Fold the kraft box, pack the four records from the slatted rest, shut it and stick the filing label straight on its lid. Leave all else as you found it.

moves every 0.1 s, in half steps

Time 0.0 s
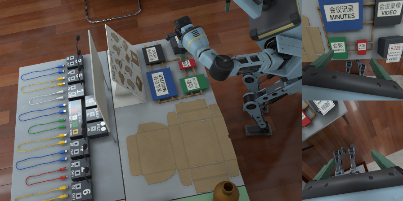C556 R572847633500600501510499600110e586808707 L504861557500600500510500600110e545818492

hold
B500501500
B500503501
B500506503
B501510504
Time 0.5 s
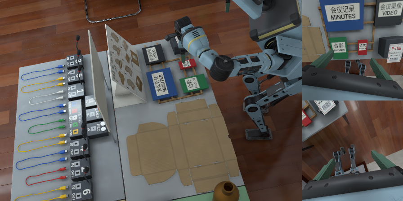C556 R571847632500600501509499600110e586808705 L504861555500600500509500600110e546818490

B501514505
B501517507
B500519508
B500522509
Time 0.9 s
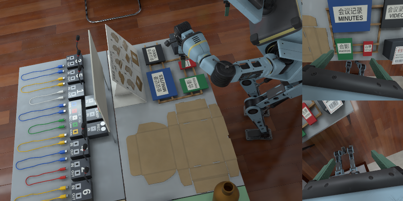C556 R569847623500600501508499600110e582808697 L503861545500600500507500600110e546817481

B501525510
B501527511
B501529512
B501531513
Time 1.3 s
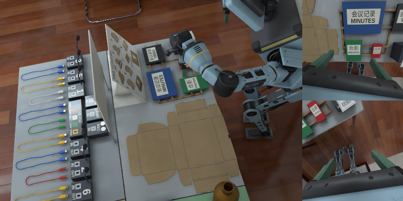C556 R566847609500600501504499600110e577808683 L503861529500600500504500600110e548818466

B501533514
B501535514
B502537515
B502538515
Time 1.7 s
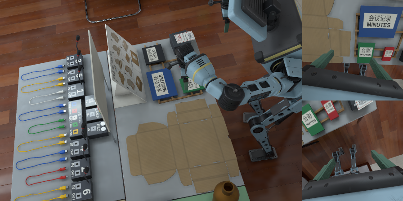C556 R563847590500600501500499600110e570808665 L504861507500600500500500600110e552818447

B501538516
B501538516
B501539516
B501539515
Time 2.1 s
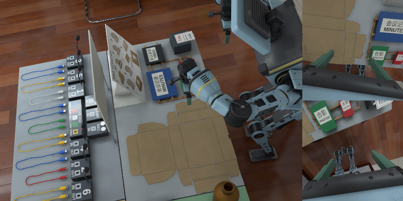C556 R561847570499600501495499600110e564808644 L505861484500600500495500600110e556818426

B501538515
B501538516
B501537516
B501536514
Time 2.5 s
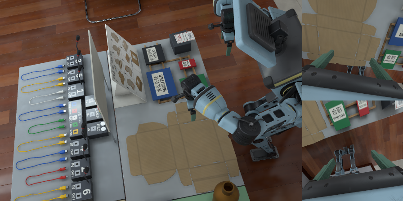C556 R560847549499600501490499600110e560808624 L508861460500600501490499600110e562818405

B501534513
B501532513
B501530513
B501528512
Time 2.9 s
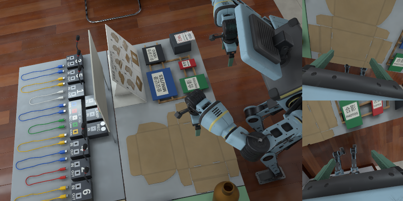C556 R559847531499600501486499599110e556808606 L511861441500600501486499599110e567818387

B501526511
B501524510
B501521508
B501518507
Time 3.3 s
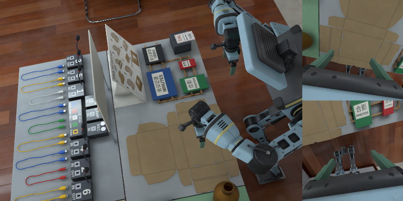C556 R559847518499600501483499599110e554808592 L514861426500600501483499599110e572818375

B501515506
B501512505
B500508504
B500505502
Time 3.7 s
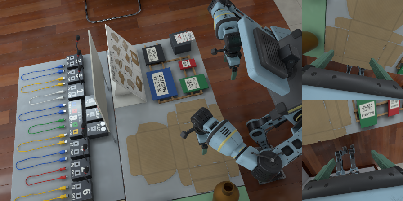C556 R559847511499600501482499598110e553808586 L516861418500600501482499598110e574818368

hold
hold
hold
R523486459483518479500 L504500500
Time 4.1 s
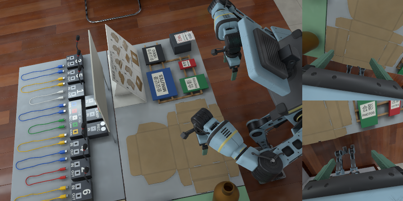C556 R559847511499600501482499598110e553808585 L516861418500600500482500598110e574818368

R545470415469538456500 L510500497
R553450391462552440500e483502475 L512500495
R549430383460558429500e487502481 L514502497
R539408382465560424500 L516500499
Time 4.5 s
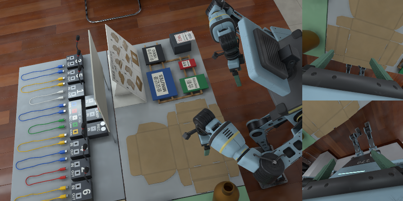C556 R570836489534589469522525594110e550808580 L518861417500600500482500598110e575818366

R525394387469562420500 L514500497
R507382390473562414500 L514502497
R488374399477560410500e487506479 L514502499
R465370410482558407500e491500481 L516502497
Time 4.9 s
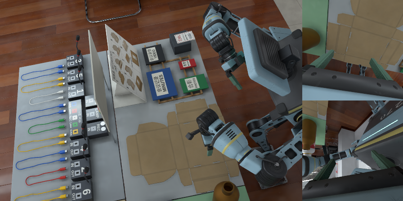C556 R572812466555550433573509568110e546810575 L522862417500600500481500598110e577818363

R447372419484556405500e491502483 L516500497
R428380428486552401500e489506483 L516500497
R412390439486548397500e491504483 L514502497
R395406452488544395500 L514502497
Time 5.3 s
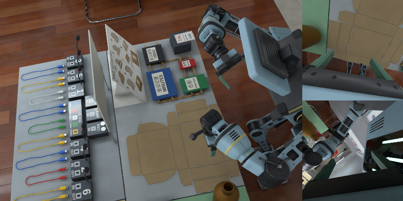C556 R558786450544504410581454537110e544809571 L525862416500600500481500598110e579818361

R384422461490542393500 L516502499
R376442470493540391500 L516502499
R371464480493538391500 L516502497
R370490488492536393500 L516502497
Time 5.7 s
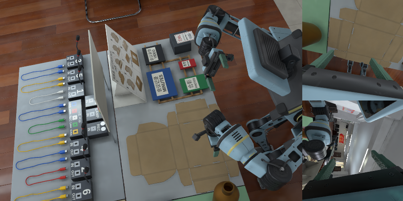C556 R532773443506478403531408523110e543808568 L529862416500600501481499598110e581818359

R374516494493534391500 L516502497
R382542501493534391500 L516502497
R393564508494534393500 L516502497
R409588515496536394500 L516502497
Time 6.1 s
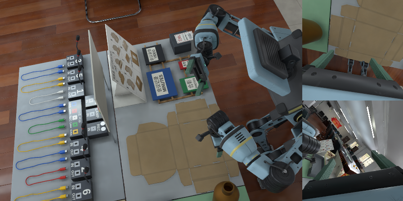C556 R506780443466485407461413529110e544806566 L532862415500600501481499598110e583819357

R423606519496538396500 L518502499
R444622525500538398500 L518502499
R466634530504538400500 L516502497
R492640536508542404500e498498494 L516502497
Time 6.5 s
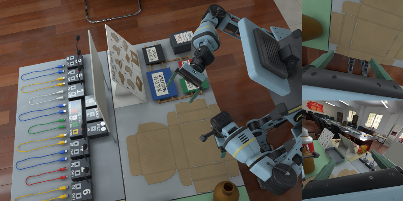C556 R494806448443522421420463548110e544805565 L536863415500600501481499598110e585819355

R513646543512544407500e496502492 L516502497
R537642552515544411500e498500494 L518502497
R554640561521546413500e500498498 L518502497
R574628571527546419500e500496494 L518502497
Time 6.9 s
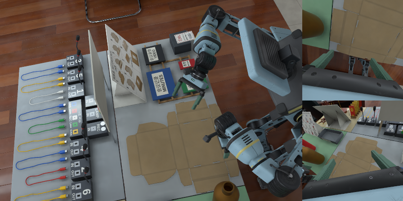C556 R500837459451568445432510573110e543806564 L540863414500600501482499598110e587819353

R589618580535546424500e498498492 L518504497
R601600588542546428500e500494494 L518502497498500500500
R607582593546542435500e500494494 L516502499
R595554584543534449500e500496496 L514502499
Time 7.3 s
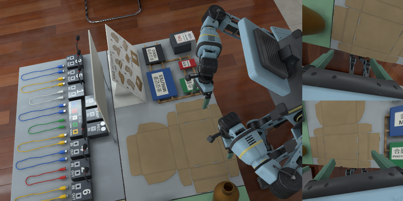C556 R522860478484597482469512594110e543805563 L544864414500600500482500598110e589820351

R574532569536526464500e502492496 L512502499
R540516538521514481500e500496496
R513504511
R500500500
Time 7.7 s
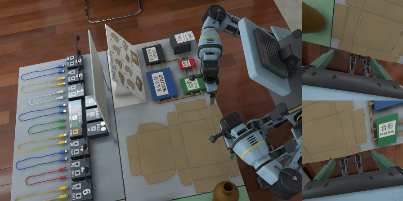C556 R532864487500600500482500598110e543804563 L545864413500600500481500598110e590820351

hold
hold
hold
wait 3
R487518485500500498482 L482518499500502500482
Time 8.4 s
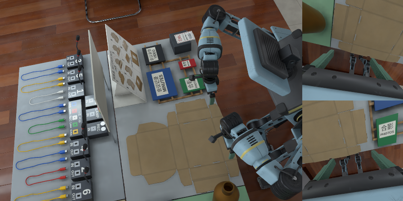C556 R532864487500600500482500598110e543804563 L545864413500600500481500598110e590820351

R472538472500500498460 L464536500500502500460
R462552466502500500460 L452550499500502500460e477516515
R458554463500502502460 L448554501500502500460
R458556461500502502463 L446554501500500500463
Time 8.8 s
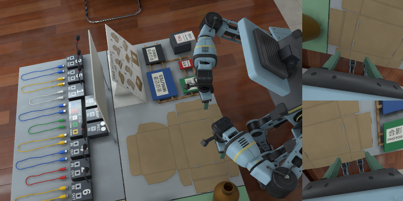C556 R524874480500600500483500599066e539810555 L536874413501600500483500599066e585823354

R458558461500502500460e483528453 L444556503500500502460
R455564457498502500468 L440562502500502502468
R449570457498502500469 L438570504502502500469
R444582461 L433580508
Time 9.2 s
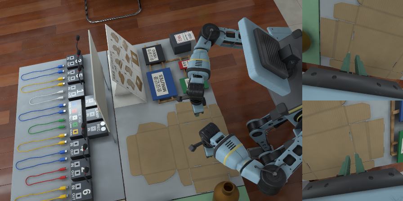C556 R514888471501600500484500599008e535819543 L523888414501600500484500599008e578830359

R444586465500500502492 L435586510500500502492e461538542
R459580476 L453580509
R479564489 L476564505
R494544498 L494544502500500500500
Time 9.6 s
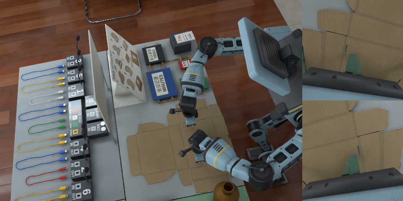C556 R505905466501600500484500599000e533830534 L513905415500600500484500599000e572839366

R498526500e498510494 L498526502
R500518500e500502498 L500518500
R500514500 L500514500
R500516500 L498508500
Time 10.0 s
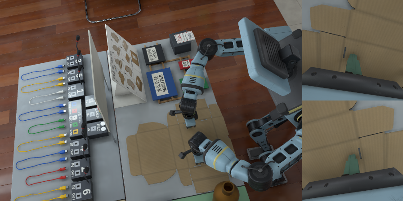C556 R505908466500600500484500599000e533831534 L513909416500600500484500599000e571841367

hold
hold
R508516508 L506508506
R513514515 L513508515
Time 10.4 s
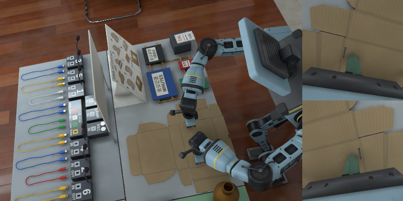C556 R506908466499600500484500599000e533831534 L513909416500600500484500599000e571841367

R521514523500498498500 L521510523
R522512527 L522510527500498500500e498498502
R521512525 L521510523
R515512519502498498500 L515512517
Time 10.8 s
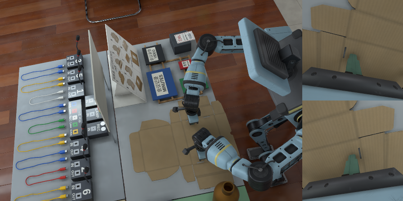C556 R509908471499600499483501599000e533830540 L517909421499600499483500599000e571840367

L509512511
R506512506
hold
L504512504
R504510504 L504508504
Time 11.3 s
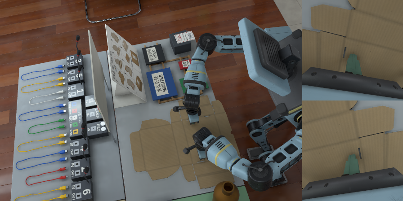C556 R510908471499600499483501599000e533830541 L518909421499600499483500599000e571840367

R504498504 L504496504
R498482502502500500510 L498478500
R473460490499500510500e502470492 L471454482497498510500
R445450477497500522525 L446444465495494520500
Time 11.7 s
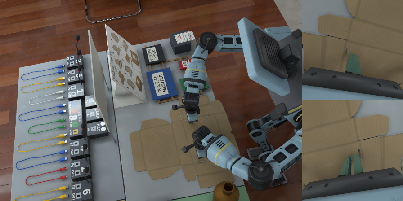C556 R506903470494600499483500599017e533827541 L514902419495600498482501598000e572838366

R422464467494502532500 L421460449494490528500e506474494
R408482462494502540516 L404482438492490534500
R400492460493500542500 L398494434490490537500
R400494460493500542516 L400496434490488537500
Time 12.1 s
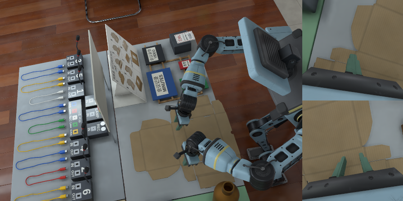C556 R486898462467594495484500599047e534825533 L493898406471595491474501597000e572835366

R398492460493502542500e503512454 L398494434490488537500e491506509
R400492460493500542515e505514450 L398496436490490537500e489508513
R402500460491500544500e505528448 L400506438490490537500e485520519
R410512462492500540500e507540448 L411520443490490533500e485528523
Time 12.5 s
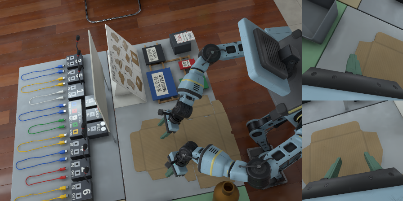C556 R465898453440579491484500599069e535829522 L472898392448583481466501594000e570838369

R443534477495500524500 L446542465493494522500
R479548491499500510500 L479556487497498510500
R498542498500500504500 L496544500
R500528500 L500522502
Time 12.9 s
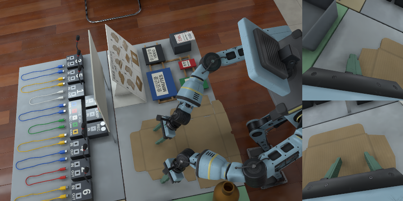C556 R460906451434575490484500599069e536837516 L467907389443579478464500593000e568845372

R500520502 L502512500
R500518502 L500510500
L498508500
hold
hold
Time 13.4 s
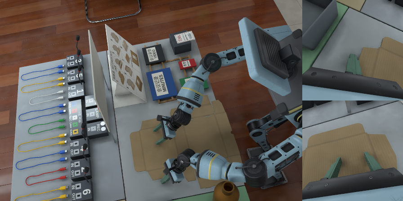C556 R460907451433573489484500599069e536839516 L467908389442579478464500593000e568846372

R500524502 L498506508
R500528502 L495506516
L495504522
L493504522
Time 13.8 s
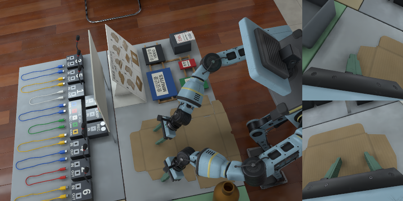C556 R460907451433573489484500599069e536839516 L467908391443579477464501593000e567846374

hold
hold
hold
L493502512
L493498514
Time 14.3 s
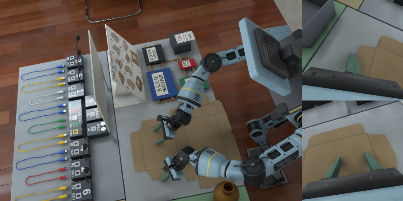C556 R460907451433573489485500599069e536839517 L467908392443579477463501593000e567846374

L493492514
L493482516
L493476520
R502528500 L493474524
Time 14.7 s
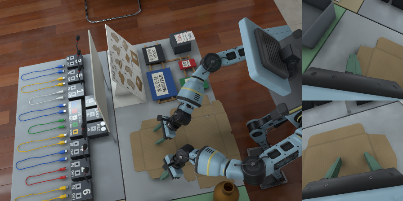C556 R459907451433573489485500599069e536839517 L467904392443579476463501593000e567844375

L494476528e498480504
L494480528
L492486530
L494494526
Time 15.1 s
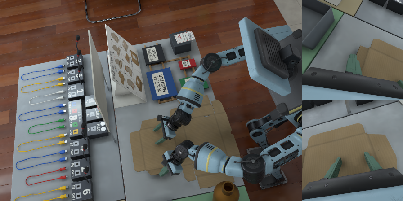C556 R459907451432573489485500599069e536839517 L466899395443578476463501593000e566841376

L498500504
L501510480
L502526466
L502538468
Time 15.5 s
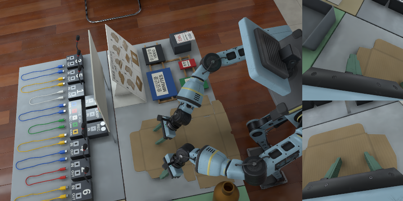C556 R459907451432573489485500599069e536839517 L467902391443579478464500593000e567842373

L501542482
L498534500
L495520514
L493504520
